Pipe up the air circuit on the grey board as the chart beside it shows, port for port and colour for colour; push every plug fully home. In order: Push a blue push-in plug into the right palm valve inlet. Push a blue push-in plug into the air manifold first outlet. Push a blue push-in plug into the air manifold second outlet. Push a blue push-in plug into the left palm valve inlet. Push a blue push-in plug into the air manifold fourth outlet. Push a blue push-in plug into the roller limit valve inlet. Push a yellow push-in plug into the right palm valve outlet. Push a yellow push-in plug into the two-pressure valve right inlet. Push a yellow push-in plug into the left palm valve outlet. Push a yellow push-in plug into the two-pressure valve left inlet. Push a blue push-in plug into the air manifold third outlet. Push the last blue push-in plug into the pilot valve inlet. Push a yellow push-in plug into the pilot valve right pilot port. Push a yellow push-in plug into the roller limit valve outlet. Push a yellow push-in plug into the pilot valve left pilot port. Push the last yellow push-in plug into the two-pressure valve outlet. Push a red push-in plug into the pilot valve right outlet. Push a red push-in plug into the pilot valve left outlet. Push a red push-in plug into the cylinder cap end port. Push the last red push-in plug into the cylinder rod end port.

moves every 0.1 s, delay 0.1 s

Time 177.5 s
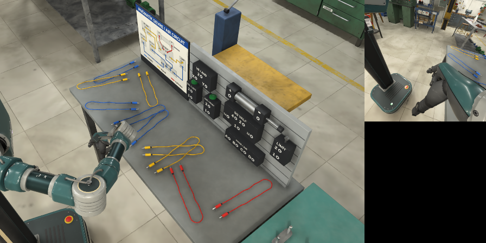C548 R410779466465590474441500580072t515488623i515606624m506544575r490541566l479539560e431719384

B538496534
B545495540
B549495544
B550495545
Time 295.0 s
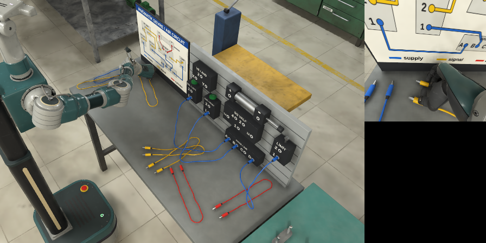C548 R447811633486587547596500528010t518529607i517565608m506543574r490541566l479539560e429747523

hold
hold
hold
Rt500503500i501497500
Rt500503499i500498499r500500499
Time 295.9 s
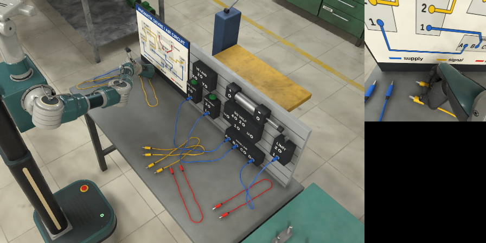C548 R448811633486587547596500528000t518538603i519557604m506543572r490540564l479539558e429747523

R500502500t499491505i498508506m500500502r500500502l500500502
R499504499m500500502r500500502
R499505499
R499500500t500495502i499505503m500500502r500500502
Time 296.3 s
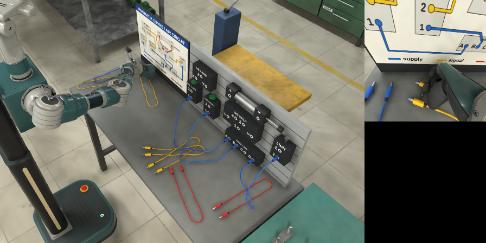C548 R448811633486587547596500528000t518537605i519557605m506543572r490540564l479539558e429747523

R499499499t500499500i499505504
R499500499i499505504r500500501
Ri500501501
Ri500499499
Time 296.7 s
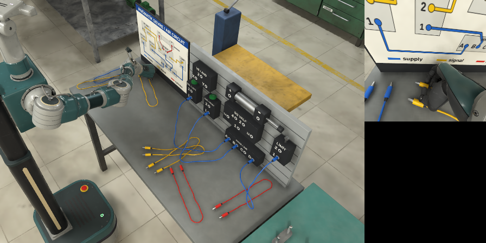C548 R448812633486587547596500528005t518533606i518563609m506543574r490540566l479539559e429747523

hold
hold
R499501499
R499502499i500499500
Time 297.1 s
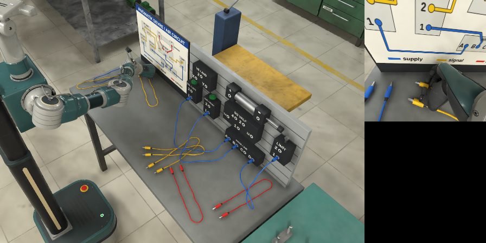C548 R448812633486587547596500528005t518533606i518562608m506543574r490540566l479539559e429747523

hold
hold
hold
Rt500501500i500498500
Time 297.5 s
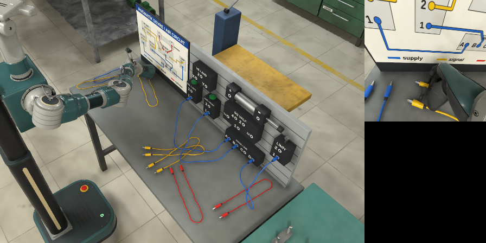C548 R448812633486587547596500528004t518533606i518562608m506543574r490540566l479539559e429748523

Rt500504500i501495500
Ri501495500
Ri501494500
Rt500498500i500499499
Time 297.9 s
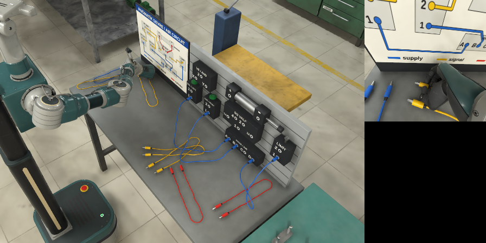C548 R448812633486587547596500528000t518535606i519558608m506543574r490540566l479539559e429748523

R499502499t500501498i500496497m500500499r500500499l500500499
R499505499t501505496i501494496m500500497r500500497l501500497
R499507499t501508496i501494496
R499507499t500507497i501494497m500500497r500500497l501501497
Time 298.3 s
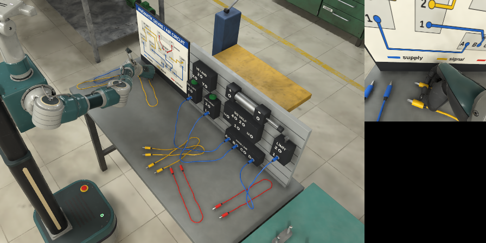C548 R448813633486587547596500528000t518534606i519556607m506543573r490540565l479539558e428748523

R499507499t500507497i501493497m500500497r500500497l501500498
R499507499m500500497r500500497l500500498
Rm500500497r500500497l500500498
R499508499
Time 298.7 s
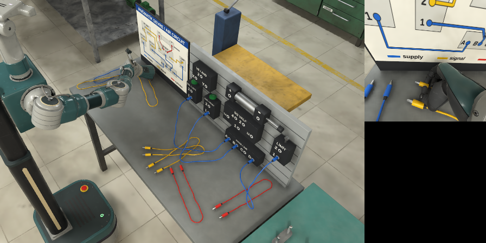C548 R448814633486587547596499529000t519535605i519556607m507543568r490540561l479540555e427749524

Rm500500497r500501497l500501498
hold
R499508498m500500497l500501498
Rm500501498r499501499
hold
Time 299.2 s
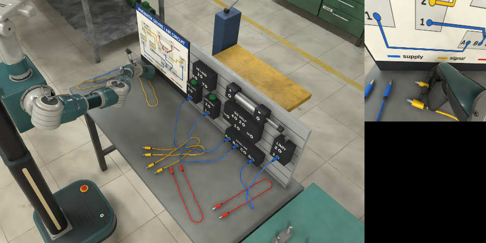C548 R448814633486587548596499529000t519535605i519556607m507543564r490541557l479541552e427749524

R499509499
Rt499507498m500501499r500501499l500501499
hold
hold
R499507498499500501500t500509497i502491497r500501500
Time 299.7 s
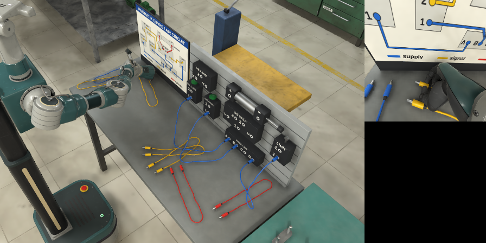C548 R448814633487587548596499529001t519535605i519556606m507545563r490542556l478542551e427749524

R499505498t501515493i503486493m500500501l500500501
R499498498t501519490i503483490
R500491497499501500500t501519489
R502482491500504501500m500500499
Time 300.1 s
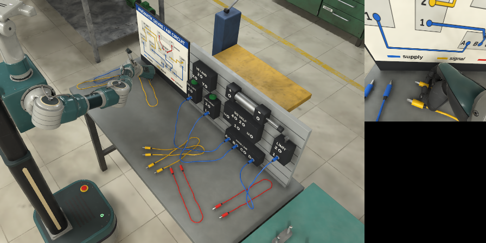C548 R448813633486587547596500529000t518536606i519556608m507545564r490543556l478542551e428749523

R504475483500507501500i504482487l501500500
R509474471499510502500
R512476462499513504500e530491473
R515479454499517505500e530492469
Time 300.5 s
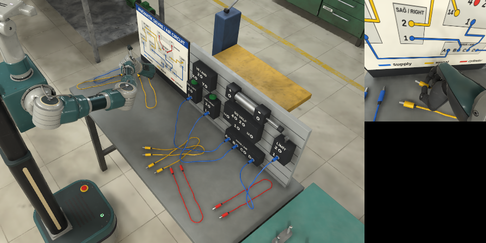C548 R451804624489587547598503517000t518536606i518556608m507545563r490543556l478542551e437746517

R516482448499519505500e528495466
R517484446499520505500e525497463
R517483446500521505500e521498465
R517484446500521505500e518499465
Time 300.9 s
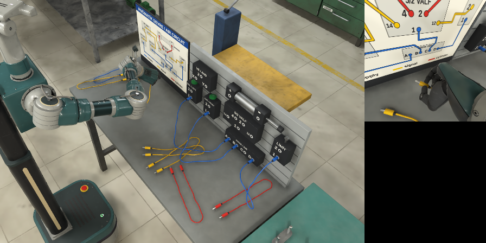C548 R460795600497587550598511486000t518536606i518556608m507545562r490543556l478542551e451743499

R517484446500520506500e517497464
R518485446501520506500e515497463
R518485447501519505500e513496463
R520487448501518505500e511496462
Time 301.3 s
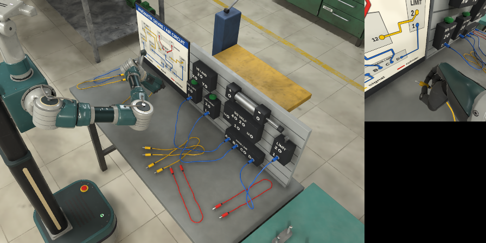C548 R467789580504586551591518462000t518536606i518556608m507545562r490543556l478542551e456743487

R523487450501516505500e510495459
R526489452502513505500e508495458
R528490455502511505500e506494458
R530491456502510505500e503494458
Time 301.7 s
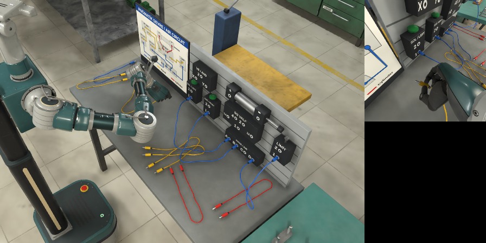C548 R477784560509585552579526445000t518536606i518556608m507545562r490543556l478542551e460741470

R530491457503509504500e501492458
R530492456503508504500e499491458
R530492456503508504500e498489461
R531491457503509504500
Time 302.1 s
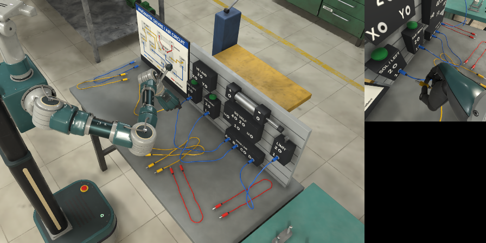C548 R491781541510583554570533436000t518536606i518556608m507545562r490543556l478542551e461737452

R531491458503509504500
R530493463503508503500
R529495471503507502500
R528499484502505502500
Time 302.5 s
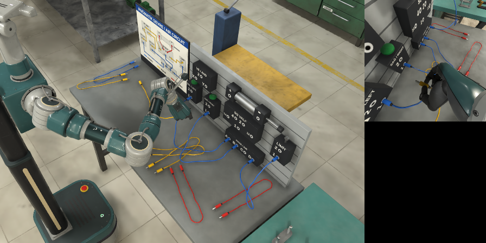C548 R504777525513581557560540430000t518536606i518556608m507545562r490543556l478542551e459734438

R526503495501503501500
R521505505
R517505509500501500500
R511503509e504500514
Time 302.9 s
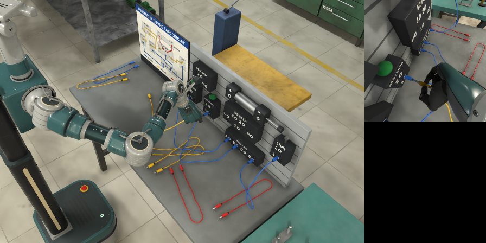C548 R515779524514580558556542429000t518536606i518556608m507545562r490543556l478542551e459734438

R507502506e503498509
R502500503
hold
hold
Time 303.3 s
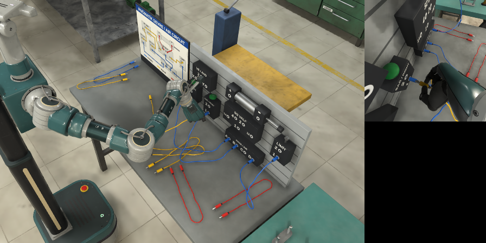C548 R518780526514580558556542429000t518536606i518556608m507545562r490543556l478542551e460733442

hold
R502498502499499502500
R506496504497498504500
R509493507496497505500
R510493508496496506500
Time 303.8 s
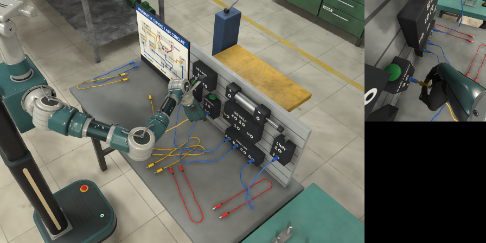C548 R519779526511582556556542428000t518536606i518556608m507545562r490543556l478542551e461733444

R508494507497497504500
R505496505498499502500
R502498503
R501499502
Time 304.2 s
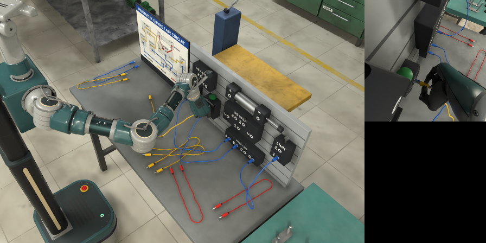C548 R523777529503585553556542429000t518536606i518556608m507545562r490543556l478542551e463732451

hold
R500499501
Rt500518489r500500499
hold
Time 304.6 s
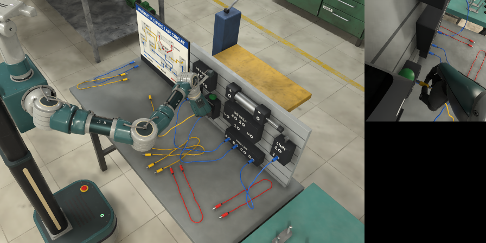C548 R524777530503585553556542429000t518536606i519556608m507545562r490543556l478542551e463731452

hold
hold
hold
R499500501
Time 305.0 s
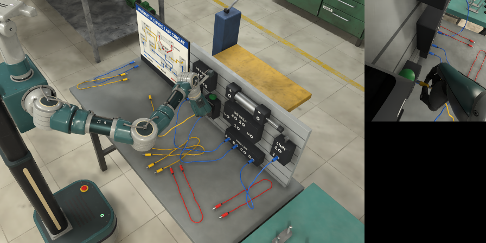C548 R524777530504585553556542429000t517536606i518556608m507545562r490543556l478542551e463731452

hold
hold
hold
R500499500t502521486i505479483
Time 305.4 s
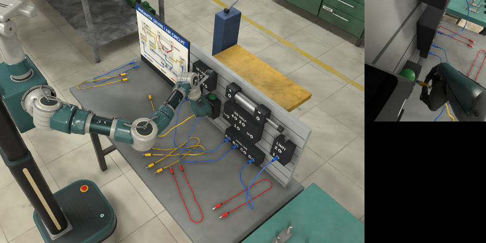C548 R524777530504585553556542429000t517536606i518556608m507545562r490543556l478542551e463732453

Rt502522485i505478482
R500499501
R501499502
R501498502
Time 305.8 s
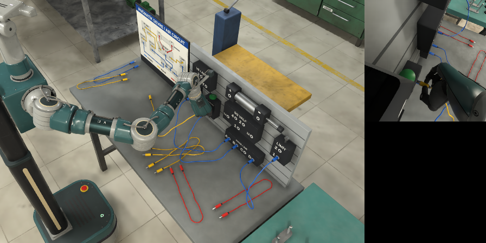C548 R524777530503585553556542429000t517536606i519556608m507545562r490543556l478542551e463732453

R502498503500501500500
R503498504500502500500
R504498505500503500500
R504498506500504500500
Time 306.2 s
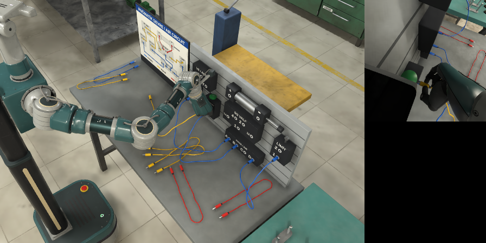C548 R525777531504585553554542427000t516537606i519557608m507545562r490543556l478542551e463731454

R505498507500504499500
R507499508500503499500
R508499508
R507499508t507522485i505478483
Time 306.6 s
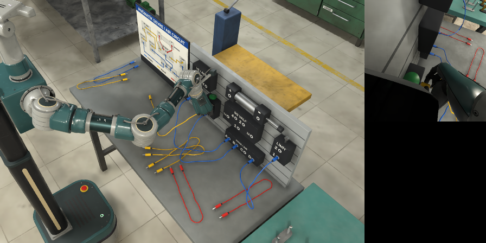C548 R527777532507585552551542425000t514537605i519557608m507545562r490543556l478542551e463731458

R505499506
hold
hold
R502499502t506517490i504482488
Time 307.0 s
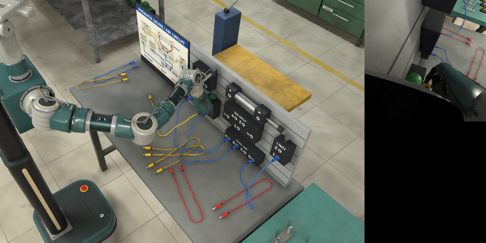C548 R527777532507585552550542424000t513537605i518557608m507545562r490543556l478542551e463731459

R499499500t502506497i501493497
R498500499500500500500t500499500i500501500
R498499500t500499500
R497499500t500498500i500502500
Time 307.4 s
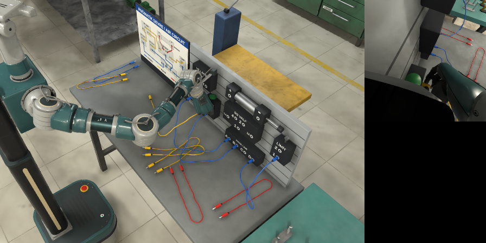C548 R527777532507585552551542425000t513536605i518557608m507545562r490543556l478542551e463731458

R497497498t500497501i500502500
R495495495t500494501i499506500m500499502r500499501l500499501
R493492492t502493502i499507500m500499506r500499502l500500503
R490488487t503496500m500498507r500498506l500499504
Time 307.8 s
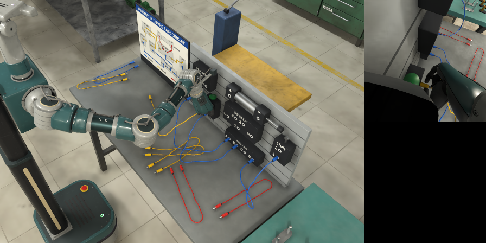C548 R526776531507585552551542425007t513531606i518562608m507544564r490542557l478541552e463731456

R486486483t503499500i500502500m500499507r500499504
R480486482500499500500t502501500m500500506r500497504l501497504e498492475
R475488485499496499500r500498503l501498503e497493475
R471493496498492498500r500499503l501499503
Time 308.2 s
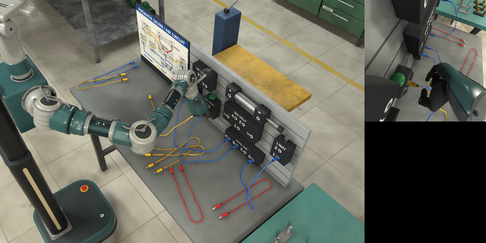C548 R520771523507585552552541425011t517529606i518566608m507543573r490539562l479539557e462729447

R467500508497488497500t501500500
R464508523496484496500r500501501l500500502
R462514533496480494500r500501501l500500501
R460518540497478493500r500501501
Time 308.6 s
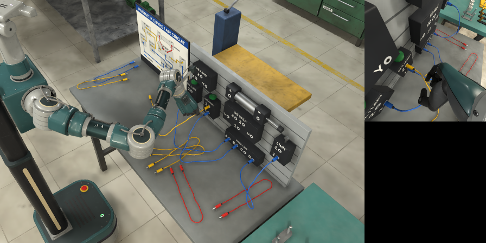C548 R504773531501588548570533437011t518529606i518566608m507543574r490540565l479539559e462731444

R460518542497478493500e501510518
R460518542497478493500r500500501e501510521
R460518542498477492500e500511522
R460519541499477492500e499512522
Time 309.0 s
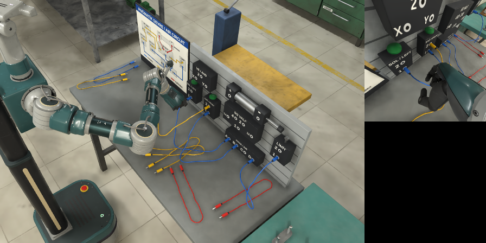C548 R490780546497590544588524459011t518529606i518566608m507543574r490540566l479539560e462734451

R460518541500478492500e499510523
R460518541501478492500
R460519541501478492500
R461520540502478492500
